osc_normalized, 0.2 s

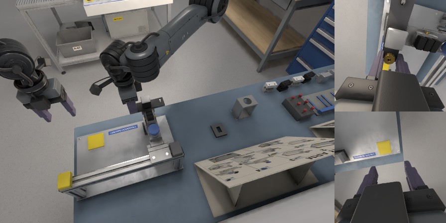R 226 -318 1046, 1 0 -100, 0 -100 0, 63. L 219 -99 994, 0 0 -100, 100 3 0, 31. Base. Camera 625 -77 1500, -56 15 -82, 28 96 -2

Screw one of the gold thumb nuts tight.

[0.000, 0.000, 0.000, 0.000, 0.000, 0.000, -0.36, -0.002, -0.001, -0.001, -0.005, 0.011, 0.055, 0.15, 0.000, 0.000, 0.000]
